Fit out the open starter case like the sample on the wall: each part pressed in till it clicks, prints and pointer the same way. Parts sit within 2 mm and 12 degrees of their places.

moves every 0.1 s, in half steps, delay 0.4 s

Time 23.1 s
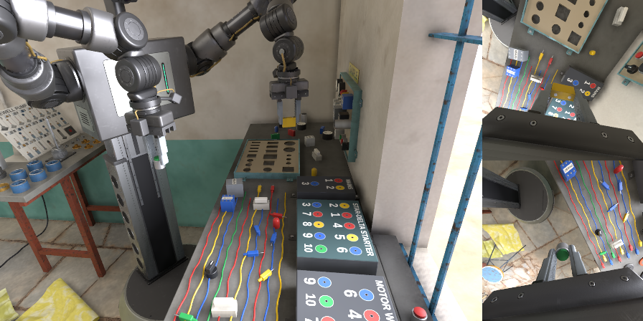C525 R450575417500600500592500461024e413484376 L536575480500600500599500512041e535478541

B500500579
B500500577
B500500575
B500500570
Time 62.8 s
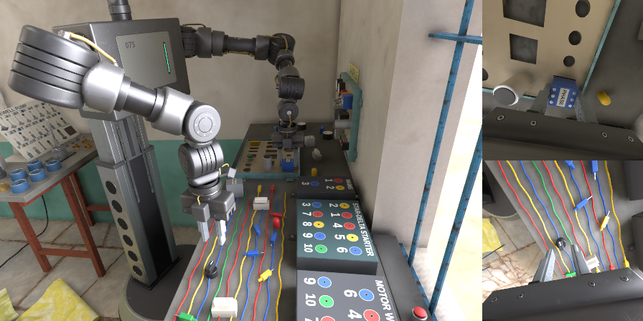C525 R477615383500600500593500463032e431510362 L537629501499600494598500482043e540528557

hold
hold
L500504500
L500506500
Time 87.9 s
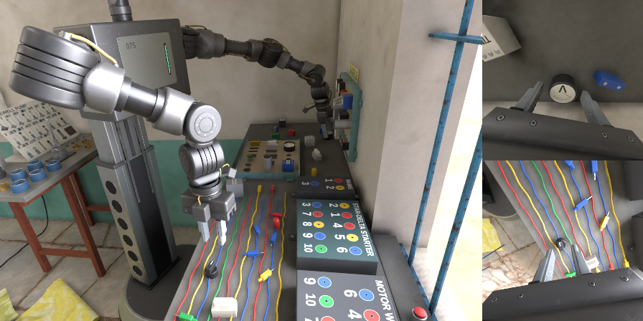C525 R477615383500600500593500463032e431510362 L598633585519598491542500591072e531534594

L500496500
L498484499
L493466498500498500500
L472438490
L444420481500498500500
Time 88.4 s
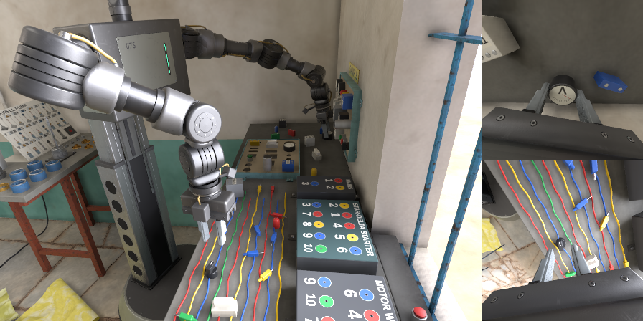C525 R477615383500600500593500463032e431510362 L598634585519598491542500591050e531534594

L411434466500498500500
L387462457498496501500
L373486452499494502500e453480566
L371498453e462486549
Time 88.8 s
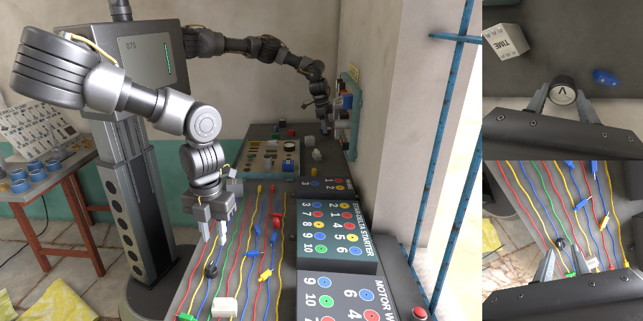C525 R477615383500600500593500463032e431510362 L595626583519598492541500591050e529530599

L373502452499496502500e471490536
L377504453500496500500e478498525
L404518464500496500500
L434534476
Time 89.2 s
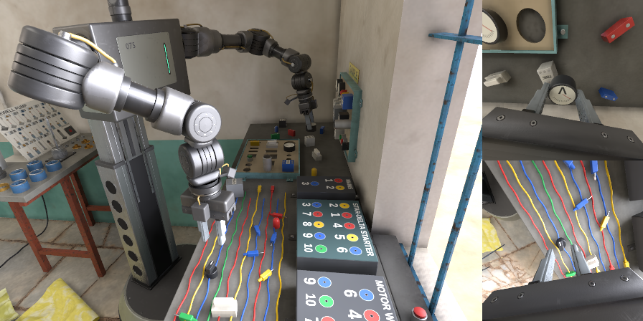C525 R477614383500600500593500463032e431510362 L573618575520598492538500592050e520522615

L467542487499498502500
L488538495
L500524500
L500512500
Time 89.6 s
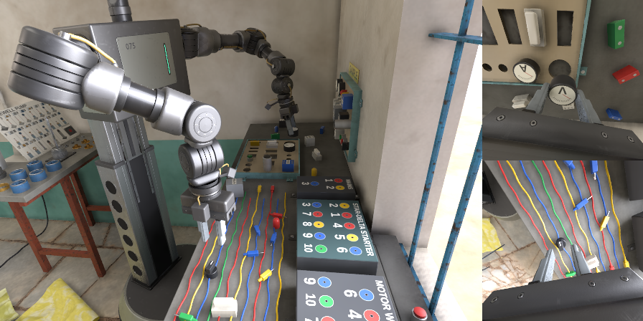C525 R476614383500600500593500463032e431510362 L551621567520598493536499593050e515522621

hold
hold
hold
L500502500
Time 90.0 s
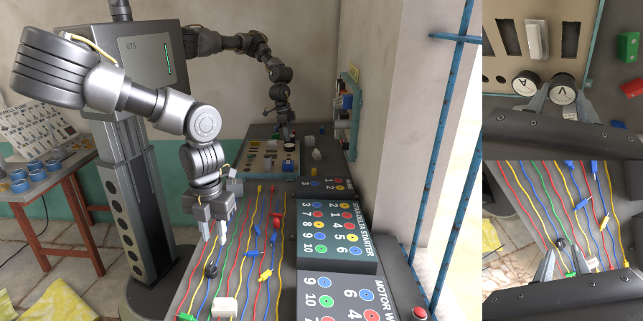C525 R477615383500600500593500463032e431510362 L549627566519598493536500593050e516525619

L500506500
L500512500
L500518500
L499524498
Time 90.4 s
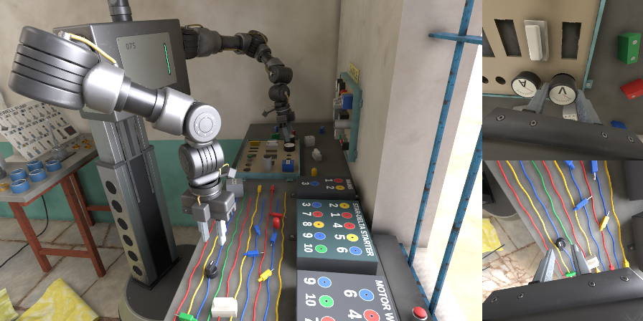C525 R477615383500600500593500463032e431510362 L549628566519598493536500593050e516525619

L498528499
L498524501
hold
L498512501
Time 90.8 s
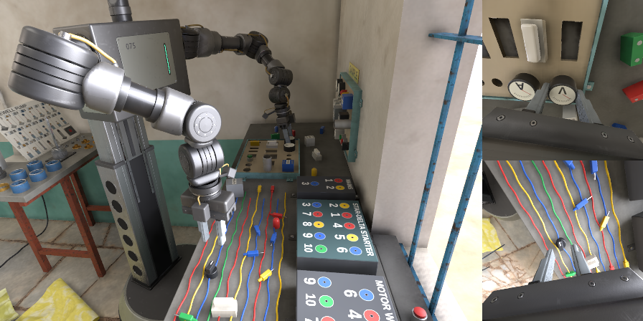C525 R477615383500600500593500463032e431510362 L549630566519598493535500594050e517526618

L498500501
L498498501
hold
hold
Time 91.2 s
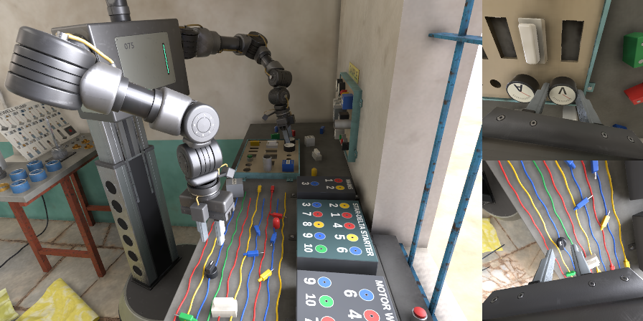C525 R476615383500600500593500463032e431510362 L549631566520598492535500594050e517527618

hold
hold
L500500500500500500500
hold
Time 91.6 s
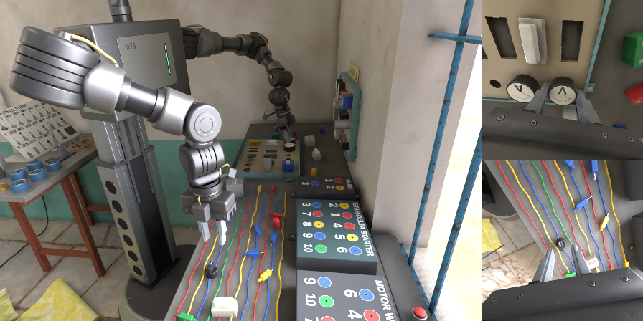C525 R477615383500600500593500463032e431510362 L549631566520598492535500594050e517527618

hold
hold
L500500500500500500511
hold
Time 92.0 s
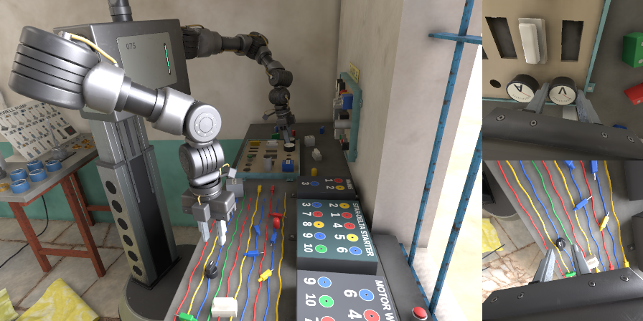C525 R477614383500600500593500463032e431510362 L549631566520598493535500594050e517527618

hold
hold
L500494500
L501478502
L509464508501502502500
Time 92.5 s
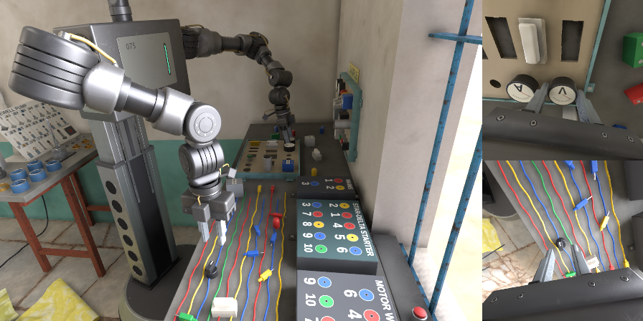C525 R477615383500600500593500463032e431510362 L549631566520598493535500594058e517527618

L528456523501504502500
L551464545500504500500
L578480564500506500500
L594494578500506500500
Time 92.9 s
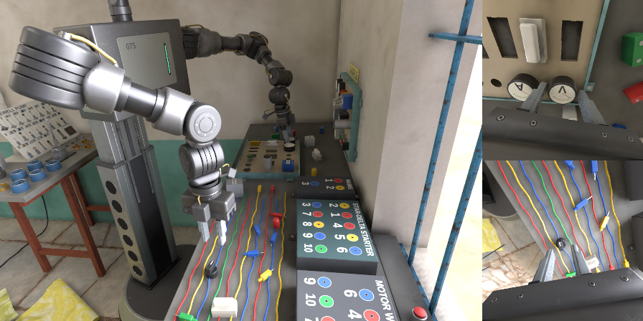C525 R477615383500600500593500463032e431510362 L549628566520598492535500594061e516525619

L602500582500508500500
L602500584500508500500
L602500584502508499500e528506467
L599500581501506498500e539510455
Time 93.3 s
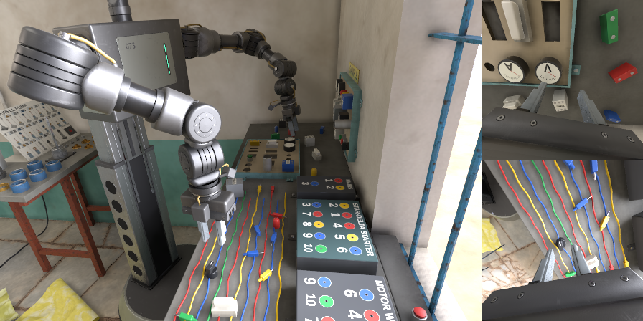C525 R477615383500600500593500463032e431510362 L558623574519598492538500592061e514523622

L594506576501506498500e544514439
L580512566500506500500
L557520545502504499500
L533524526502502499500
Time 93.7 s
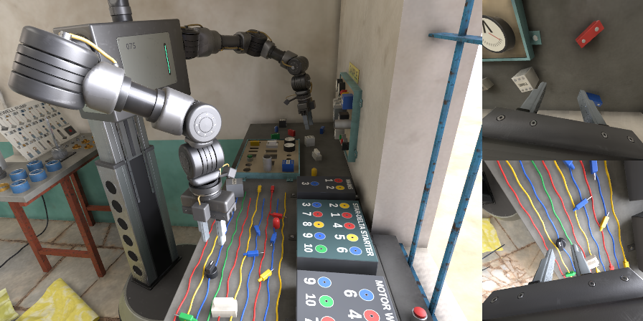C525 R477615383500600500593500463032e431510362 L581623593518598491544501590061e519524616

L512520511
L503510503
hold
hold
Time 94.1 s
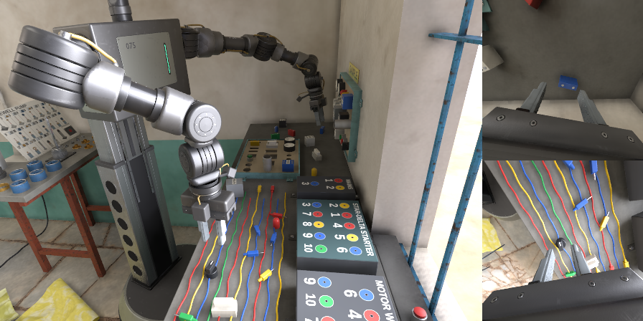C525 R477615383500600500593500463032e431510362 L595625604518598490547501588061e526528605

hold
hold
L500506500
L500514500
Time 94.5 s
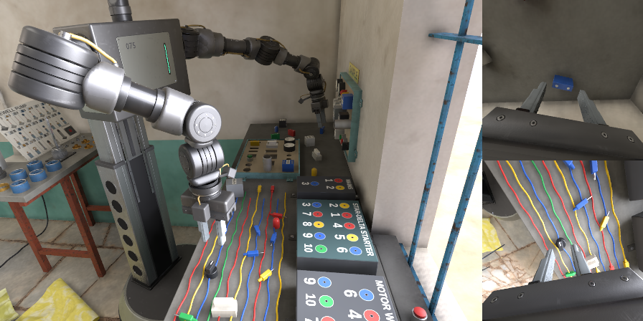C525 R477614383500600500593500463032e431510362 L597627605518598490547500588061e528531601

L500524500500502500500
L500528500
L499526498
L500520500500500500469
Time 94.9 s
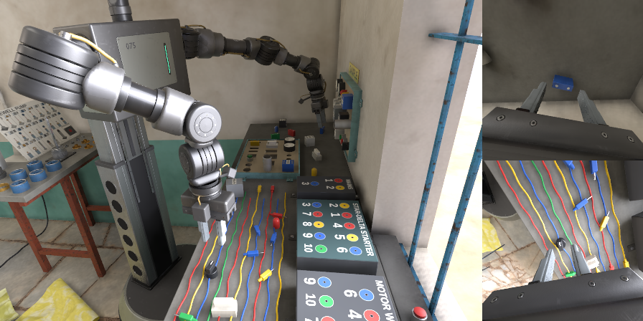C525 R477615383500600500593500463032e431510362 L597628605518598490547500588061e528532601

L500510500
hold
hold
hold
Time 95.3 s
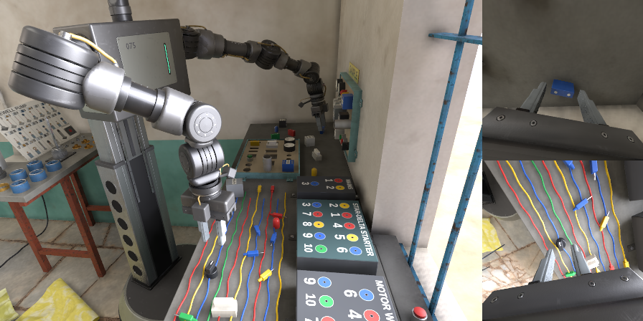C525 R477615383500600500593500463032e431510362 L597633605518598490548500588061e529537597

hold
L500498500
L500486500
L495470497
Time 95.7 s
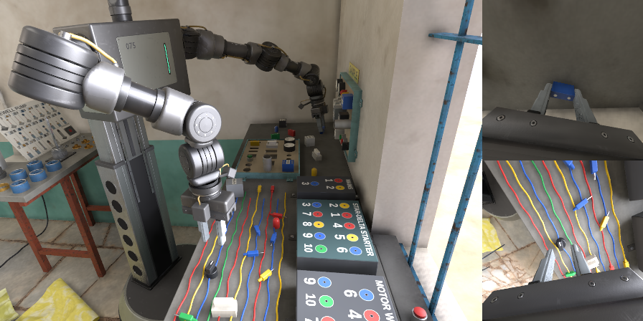C525 R477615383500600500593500463032e431510362 L597634605518598490548500588041e529538596

L478440488500508500500
L456418478500518500500
L424422462500530500500
L397448449498540501500
L384474441498546501500
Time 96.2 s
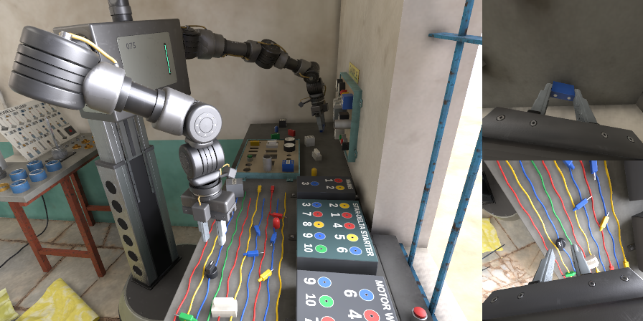C525 R477615383500600500593500463032e431510362 L596631605518598490548500588041e528535599

L381492437498548501500
L381500437499548502500
L382502439499546502500
L380500440499548502500
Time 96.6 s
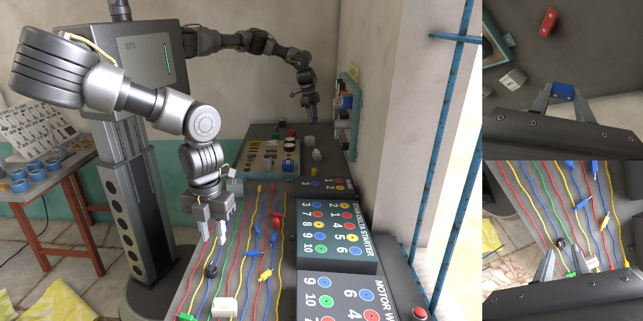C525 R477614383500600500593500463032e431510362 L580617597516598487566499575041e518522618

L382500439499548502500
L379502438501548502500
L379502438500546500500
L382500439498546501500
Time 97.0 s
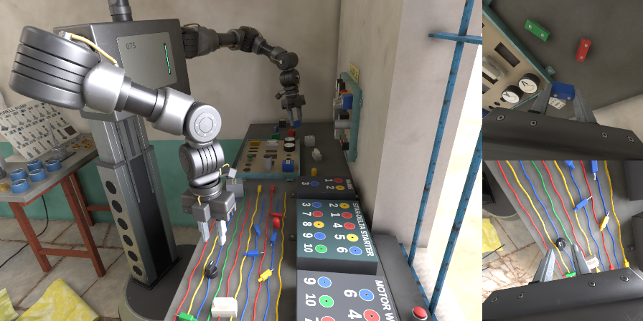C525 R477615383500600500593500463032e431510362 L557617585511598482586499550041e507519628

L382500441499546502500
L385504443499546502500
L392510447501542502500e529510479
L419530459501532502500
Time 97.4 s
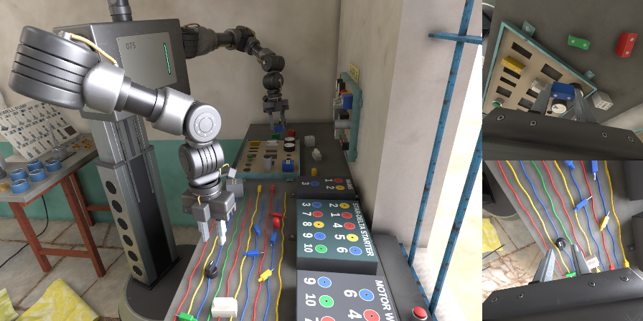C525 R477615383500600500593500463032e431510362 L530617571504598480599499516041e502519633

L448546474500522500500
L471550488
L491536497
L498520501
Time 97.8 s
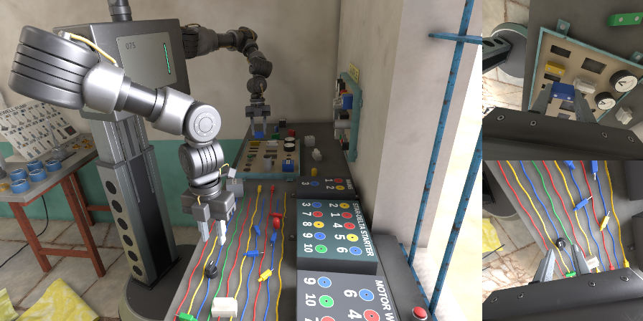C525 R477614383500600500593500463032e431510362 L511618562498598480599500490041e505520630

L501510502
hold
hold
hold
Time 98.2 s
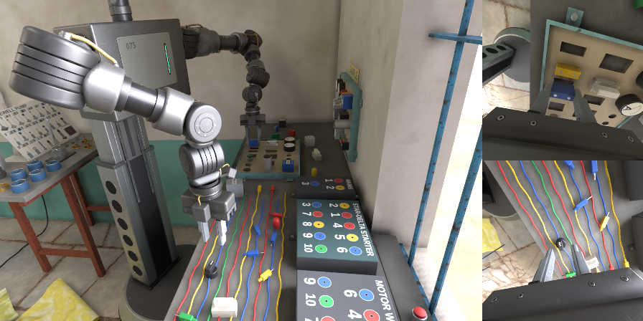C525 R477615383500600500593500463032e431510362 L506627559497598480599500483041e510525626

L500502500
L500506500
L500512500
L500516500
L500524500
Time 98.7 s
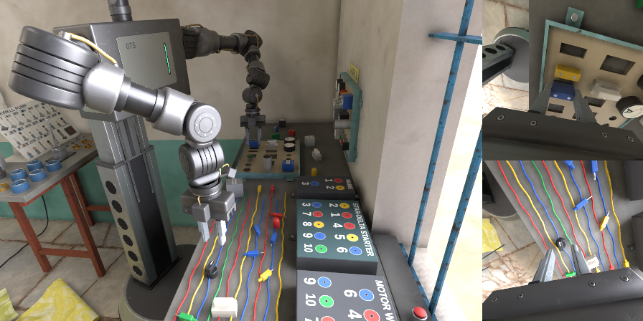C525 R477615383500600500593500463032e431510362 L506628559497598480599500483041e510525626

L501526502
L501522502
L501522502
L501510502
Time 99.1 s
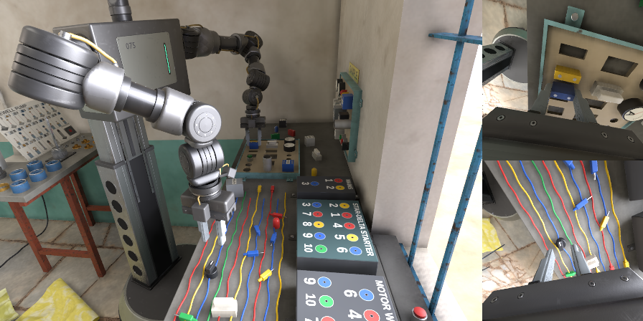C525 R477615383500600500593500463032e431510362 L507630559497598480599500483041e510526625

L501500502
L501496502
hold
L501496502500500500500
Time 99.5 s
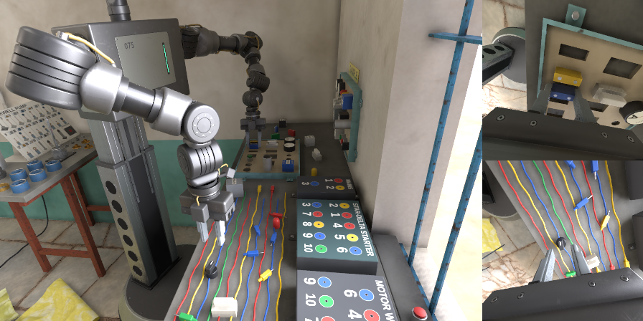C525 R476615383500600500593500463032e431510362 L506631559497598480599500483041e511527624

hold
hold
L500500500
hold
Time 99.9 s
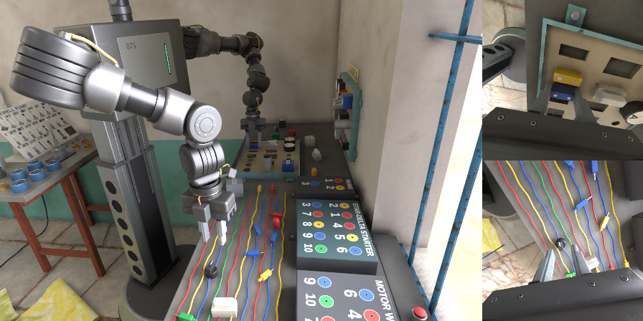C525 R477615383500600500593500463032e431510362 L506631559497598480599500483041e511527624

hold
hold
L500500500500500500510
hold
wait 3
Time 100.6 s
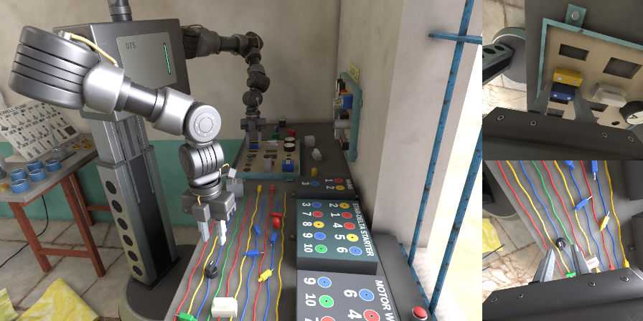C525 R477615383500600500593500463032e431510362 L506631559497598480599500483041e511527624

hold
R497504497 L500494500
R488512489 L501478502
R482528482500498500500 L506462513502500499500
R480550483e483540491 L517454535510500499500
R485560486e488556493 L532460564518500497509
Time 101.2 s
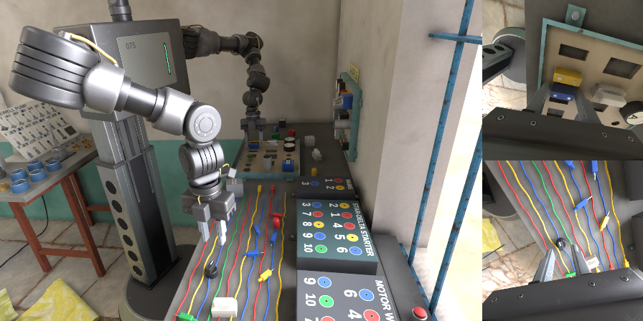C525 R477615383500600500593500463032e431510362 L506631559497598480599500483051e511527624

R493548492e491548497 L550478591525500494500
R499528498e498526501 L561494613532500495500
R501514502 L566502622536500495500
L567502626536502494500
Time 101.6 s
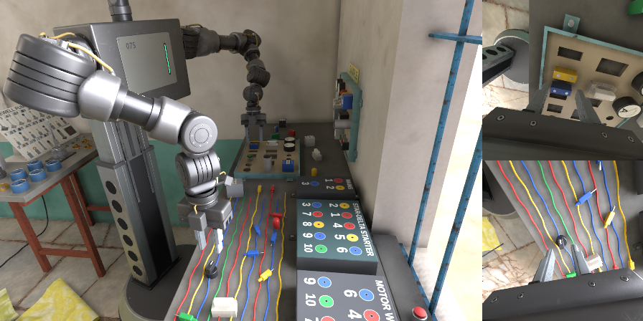C525 R474620381500600500593500464032e429514361 L508625562497598482599500483051e508523627

L567500626536502494500
L567498626536500494500
L566498624536500494500
R500500500 L566498624536500494500
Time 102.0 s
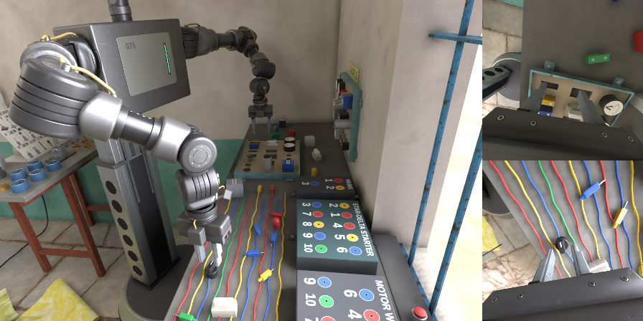C525 R473627380500600500593500464032e428521361 L519622583500600501599500483060e504520631

L566498624538500493500
L566498622538502493500
L562498615536502494500
L554500597529500493500
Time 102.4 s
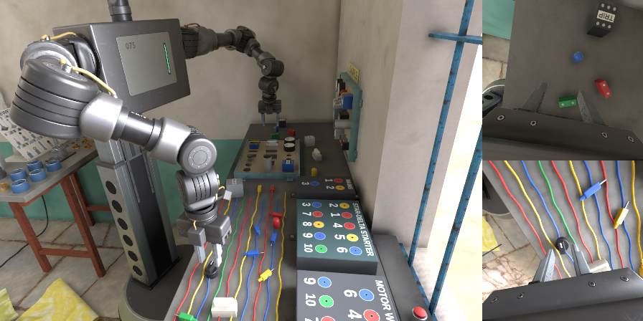C525 R473627380500600500593500464032e428521361 L532622607504597524598500483060e503519632

L537510566520500496500e520508484
L521516535511502497500
L510512514
L502506506
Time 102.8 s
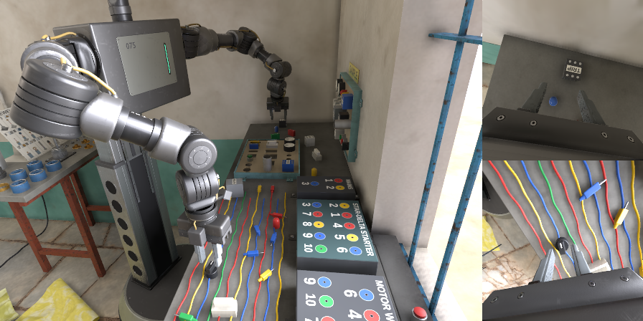C525 R473627380500600500593500464032e428521361 L545622632508588547598500482060e505521630

hold
hold
hold
L500508500
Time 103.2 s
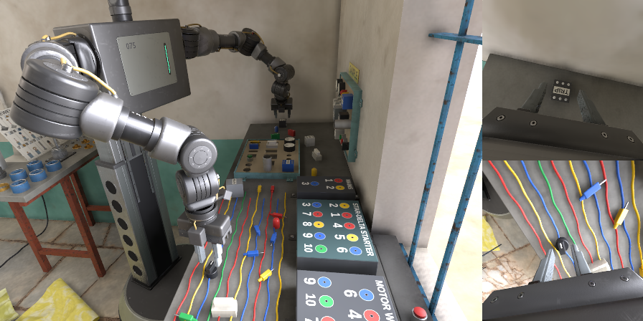C525 R473627380500600500593500464032e428521361 L550624641510583555598500482060e508523627

L500516500
L500526500
L500532500500498500500
L500530500
